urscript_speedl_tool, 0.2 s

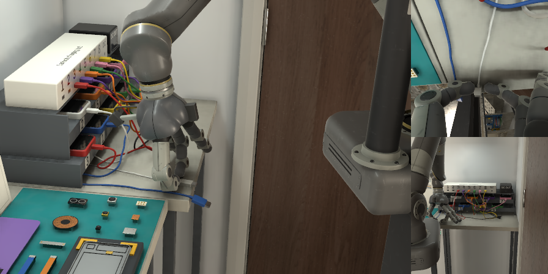R -30 559 1102, 22 98 0, 23 -5 97, 18, tips 0 -22 157, 30 122 159, 0 20 160, -30 122 160. Base. Camera 1415, 2 39 92, 100 -4 0

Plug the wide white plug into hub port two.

speedl(in_tool([0.000, 0.000, 0.000, 0.00, 0.00, 0.00]), a=5)
rq_move(225)
set_thumb([0.000, 0.000, 0.000])
set_index([0.000, 0.000, 0.000])
set_middle([0.000, 0.000, 0.000])
set_ring([0.000, 0.000, 0.000])
set_base([0.000, 0.000, 0.00])
